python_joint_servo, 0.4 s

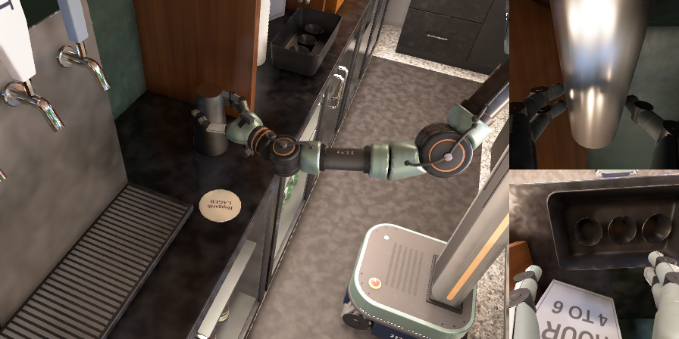R joints 57 0 59 0 -115 -90, 657 -237 182, 0 0 -100, 0 100 0, 126, tips 0 -75 146, 12 74 147, -12 74 147. L joints 17 28 62 -51 36 -14, 699 388 126, 93 -37 0, 37 93 0, 72, tips 0 46 145, 12 -44 147, -12 -43 147. Torso joints 890. Camera 308 1144 783, 24 -66 -71, -92 -39 5
right.servo_j([0.993, -0.001, 1.022, -0.001, -2.014, -1.571])
right.gripper.move(0.126)
right.move_thumb(0.000, -0.075, 0.146)
right.move_index(0.012, 0.074, 0.147)
right.move_middle(-0.012, 0.074, 0.147)
left.servo_j([0.296, 0.496, 1.081, -0.891, 0.621, -0.250])
left.gripper.move(0.072)
left.move_thumb(0.000, 0.046, 0.145)
left.move_index(0.012, -0.044, 0.147)
left.move_middle(-0.012, -0.043, 0.147)
torso.move(0.890)

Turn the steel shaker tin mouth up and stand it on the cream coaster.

right.servo_j([0.994, 0.000, 1.020, -0.001, -2.014, -1.571])
left.servo_j([0.317, 0.482, 1.051, -0.898, 0.629, -0.262])
left.gripper.move(0.084)
left.move_thumb(0.000, 0.052, 0.145)
left.move_index(0.012, -0.051, 0.147)
left.move_middle(-0.012, -0.051, 0.147)
